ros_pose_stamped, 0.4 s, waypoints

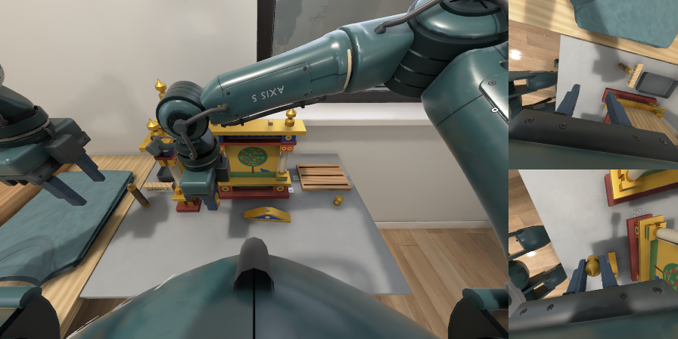R 326 90 176, 0 0 -100, 100 0 0, 23. L 317 328 230, 0 0 -100, 100 1 0, 48. Base. Head 0 46. Camera 110 0 493, 70 0 -72, 0 -100 0
right_pose: {position: {x: 0.3262, y: 0.0904, z: 0.1758}, orientation: {x: 0.709, y: 0.706, z: 0.000, w: 0.002}}
right_gripper: {position: 0.0228}
left_pose: {position: {x: 0.3171, y: 0.3277, z: 0.2302}, orientation: {x: -0.702, y: -0.712, z: 0.002, w: 0.000}}
left_gripper: {position: 0.0484}
base: {forward: 0.0000, left: 0.0000, turn_left: 0.000}
head: {pan: -0.001, tilt: 0.798}

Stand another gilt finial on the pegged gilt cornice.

right_pose: {position: {x: 0.4055, y: 0.0950, z: 0.3025}, orientation: {x: 0.705, y: 0.709, z: -0.001, w: 0.000}}
right_gripper: {position: 0.0128}
left_pose: {position: {x: 0.3175, y: 0.3278, z: 0.2306}, orientation: {x: -0.702, y: -0.712, z: 0.002, w: 0.000}}
base: {forward: -0.0001, left: 0.0000, turn_left: 0.000}
